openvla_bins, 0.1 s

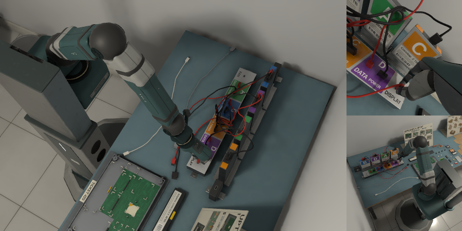R 93 155 1445, -6 41 91, 86 49 -16, 0, tips 15 38 124, 16 57 125, 7 46 63. Base. Camera 1431, -7 -44 -89

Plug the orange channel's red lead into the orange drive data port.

128 128 129 128 128 128 0 128 128 128 128 128 128 128 128 128 128 128 128
